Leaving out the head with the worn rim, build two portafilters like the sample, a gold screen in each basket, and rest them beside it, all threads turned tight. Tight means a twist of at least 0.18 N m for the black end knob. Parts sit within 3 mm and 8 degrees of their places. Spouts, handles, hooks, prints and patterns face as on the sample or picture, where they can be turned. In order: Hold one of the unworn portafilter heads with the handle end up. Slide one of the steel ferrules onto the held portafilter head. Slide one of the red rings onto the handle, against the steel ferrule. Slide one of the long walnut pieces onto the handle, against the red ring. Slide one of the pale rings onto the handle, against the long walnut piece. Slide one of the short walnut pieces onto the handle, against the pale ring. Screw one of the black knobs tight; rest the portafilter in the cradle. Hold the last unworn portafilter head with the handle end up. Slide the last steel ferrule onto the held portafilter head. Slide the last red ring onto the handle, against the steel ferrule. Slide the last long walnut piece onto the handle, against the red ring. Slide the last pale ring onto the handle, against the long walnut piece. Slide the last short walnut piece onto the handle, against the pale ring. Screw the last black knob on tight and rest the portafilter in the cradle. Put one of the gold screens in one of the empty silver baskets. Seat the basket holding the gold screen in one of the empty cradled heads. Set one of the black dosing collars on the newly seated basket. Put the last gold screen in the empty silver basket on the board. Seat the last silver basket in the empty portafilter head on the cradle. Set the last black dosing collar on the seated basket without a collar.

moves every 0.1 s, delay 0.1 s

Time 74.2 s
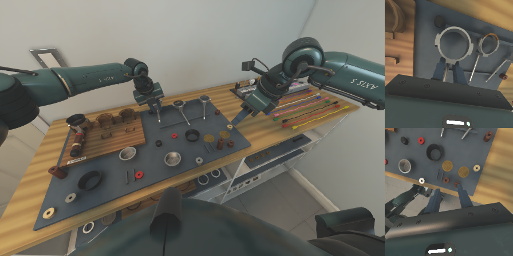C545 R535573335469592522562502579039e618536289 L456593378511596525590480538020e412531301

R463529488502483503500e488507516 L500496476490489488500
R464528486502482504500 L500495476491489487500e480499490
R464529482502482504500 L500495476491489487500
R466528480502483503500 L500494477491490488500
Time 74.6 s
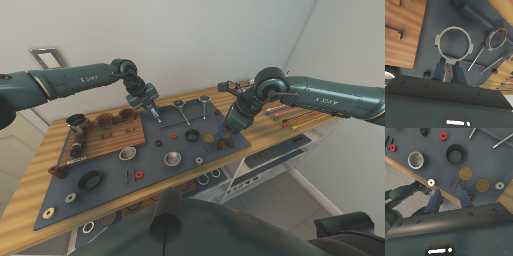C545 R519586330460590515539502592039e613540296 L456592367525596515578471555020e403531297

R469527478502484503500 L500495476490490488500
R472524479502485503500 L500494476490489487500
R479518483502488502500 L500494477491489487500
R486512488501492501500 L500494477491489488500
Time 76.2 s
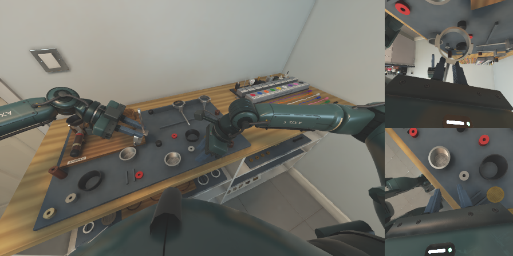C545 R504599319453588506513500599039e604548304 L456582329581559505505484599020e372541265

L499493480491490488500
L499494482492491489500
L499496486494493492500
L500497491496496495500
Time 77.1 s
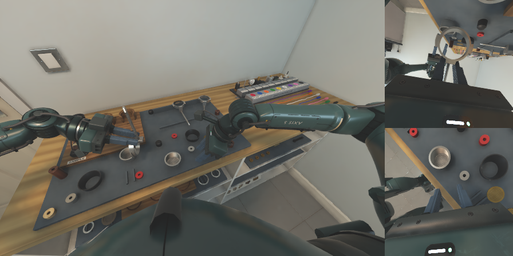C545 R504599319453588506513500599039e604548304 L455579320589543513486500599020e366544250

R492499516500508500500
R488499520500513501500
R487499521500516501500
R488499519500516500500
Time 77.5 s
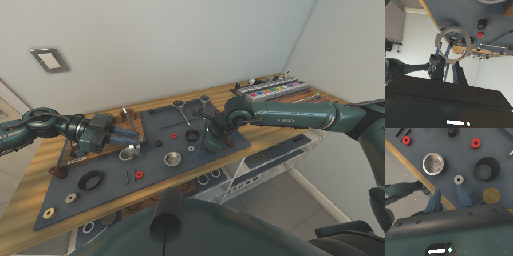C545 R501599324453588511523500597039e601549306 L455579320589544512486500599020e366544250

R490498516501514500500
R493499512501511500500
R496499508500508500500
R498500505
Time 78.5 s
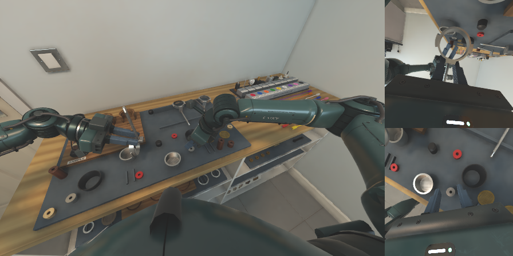C545 R496598332457588521545500589039e594549311 L455579320589544512486500599020e366544251

R500517500e499504500
R500520500
R500517500501500500500
R500514500
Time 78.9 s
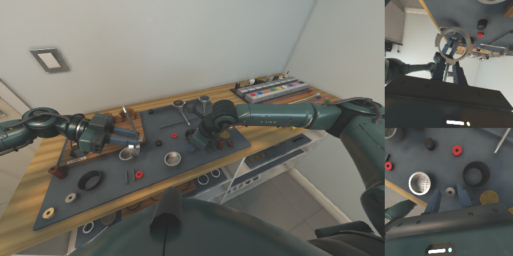C545 R496603332457588522546500589039e594551311 L455579320589544512486500599020e366544251

R500510500
R500506500
hold
hold
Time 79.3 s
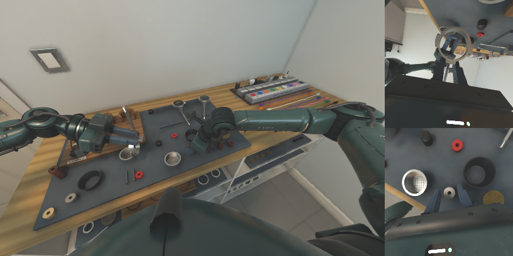C545 R496608332457588522546500589039e594553310 L455578320589544512486500599020e366544250

R500500500500500500461
hold
hold
hold
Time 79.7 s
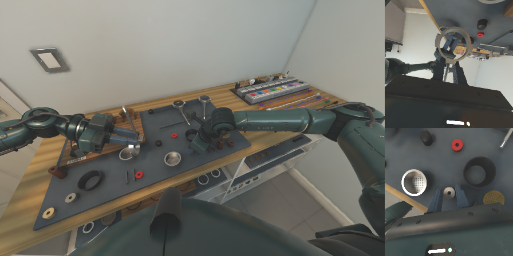C545 R496608332457588522546500589026e594553310 L455578320589544512486500599020e366544251

hold
hold
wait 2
R500488499
R499475498
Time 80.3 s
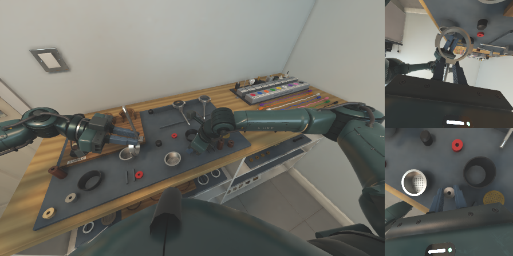C545 R496608332457588522546500589024e594553310 L455578320589544512486500599020e366544250

R494462496
R488456492
R484453488500499500500
R481453485e481473512
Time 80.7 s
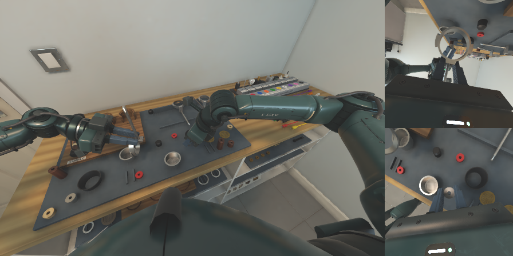C545 R493592330457588522546500589024e592547312 L455578320589544512486500599020e366544250

R480453485501499500500 Le500496501
R480453486501499500500
R480453486
R480455485500499500500
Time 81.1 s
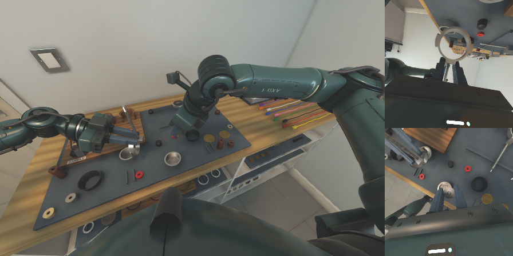C545 R485572324457587523545499590024e584535317 L455578320589544512486500599020e366543251

R480454485
R480454485500499500500
R478455485
R476458485501499500500
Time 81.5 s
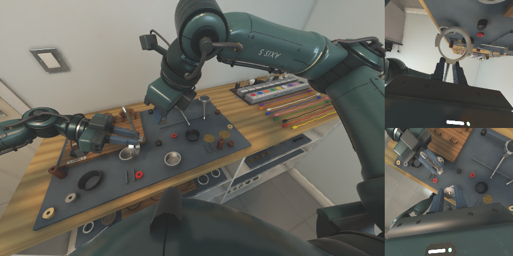C545 R476552318457587522544499590024e573524319 L455578320589544512486500599020e366543251

R472466484
R471475484500499501500
R474485487500499501500
R481492491
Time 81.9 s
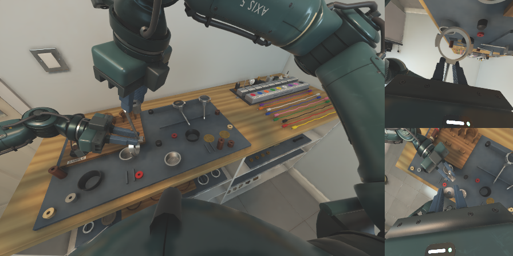C545 R464539312456587522543499590024e559514318 L455578320589544512486500599020e366543251

R490497495
hold
hold
hold
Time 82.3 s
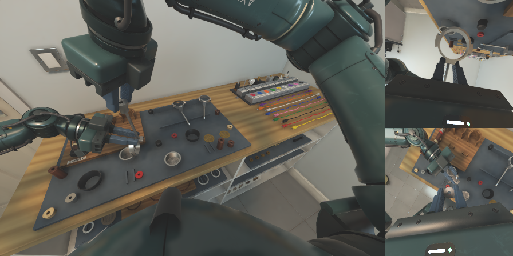C545 R461538310456587522542498591024e554511317 L455578320589544512486500599020e366543251

R495501508
R490501516501500500500
R487501521
R487500521501500501500
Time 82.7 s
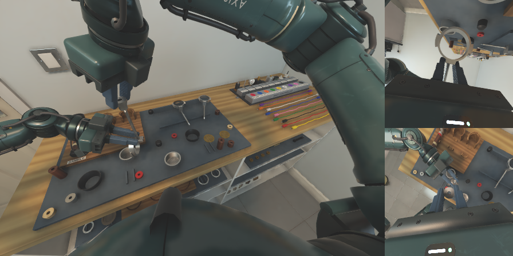C545 R459538313456587522542498591024e552512318 L455578320589544512486500599020e366543251

R490502516
R493505510
R497507505
R499509502
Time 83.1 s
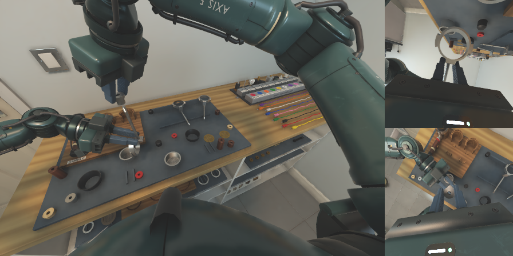C545 R454540320455586523542498591024e550514318 L455578320589544512486500599020e366543251

R500510500
R500510500
R500509500
R500509500
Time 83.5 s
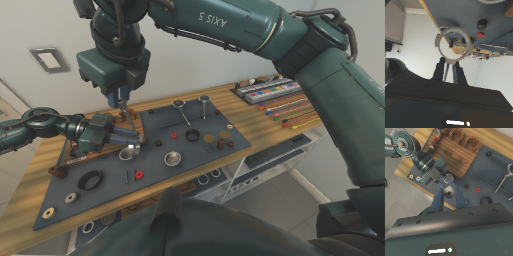C545 R454544321455586523542497591024e550516319 L455578320589544512486500599020e366543251

R500506500
hold
hold
R500511500
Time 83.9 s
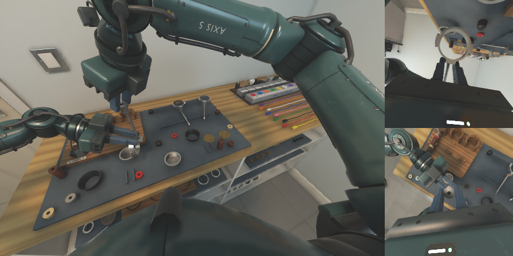C545 R454546321455586523542497591024e550517319 L455578320589544512486500599020e366543251

R500524501
R500533502
R500536501500500501500
R500536501
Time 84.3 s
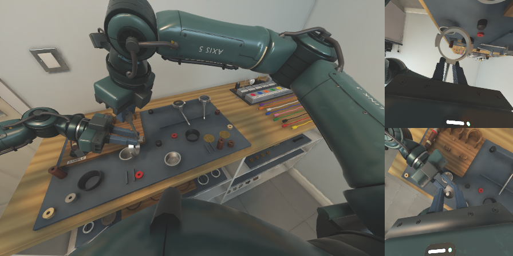C545 R454556321455586523542497591024e551521320 L455578320589544512486500599020e366543251

R500534501
R499526501
R499519500500500500515
R500510500
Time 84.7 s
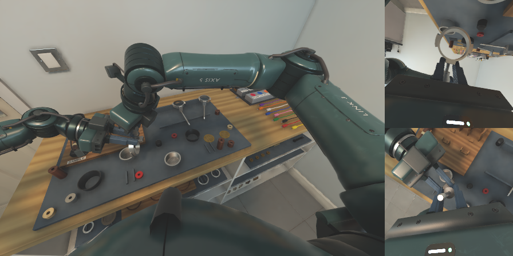C545 R454569321455586523542498591024e552529322 L455578320589544512486500599020e366543251

hold
hold
hold
hold
R512498494
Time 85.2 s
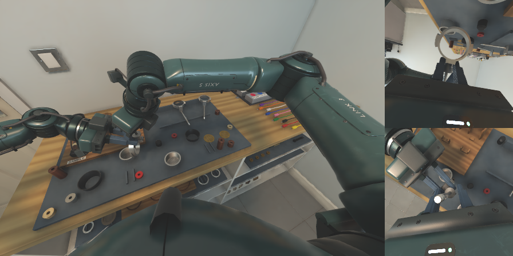C545 R454571321455586523542498591039e552530322 L455578320589544512486500599020e366543251

R525499491
R533507501500501500500
R532518517
R525527533499501499500
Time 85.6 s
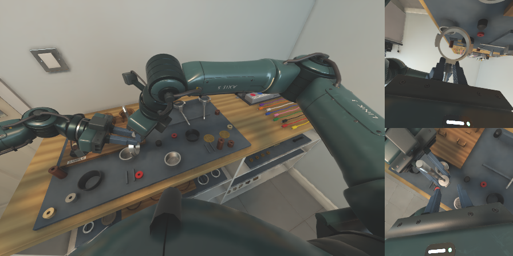C545 R464573321455586524543498590039e560531322 L455578320589544512486500599020e366543251

R517531542498501499500
R513533545498502499500e514517499
R513533545e509515498
R512531543499501499500
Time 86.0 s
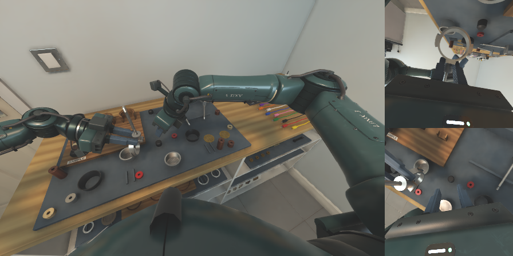C545 R472586338456587523544499590039e570539321 L455579320589544512486500599020e366543251

R512528540499501499500
R509521531
R506515521500501500500
R503507511
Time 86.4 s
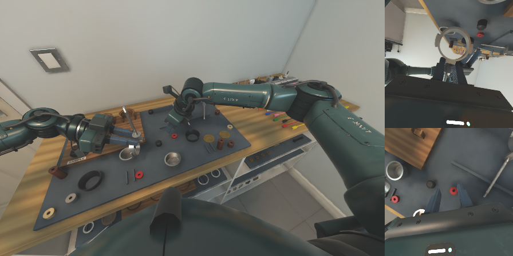C545 R476597353458588522545500589039e572545320 L455579320589544512486500599020e366543251

hold
R500500500
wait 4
R499499499
hold
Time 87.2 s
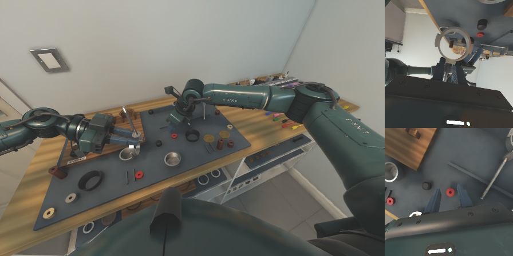C545 R477598355458588522546500589039e572546320 L455579320589544512486500599020e366543251

hold
hold
R501511499
R501521499
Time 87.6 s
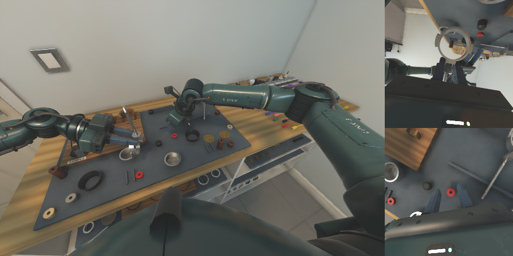C545 R477598354458588522546500589039e571546320 L455579320589544512486500599020e366543251

R501527499499500500500
R500524500
R500519500
R500514500
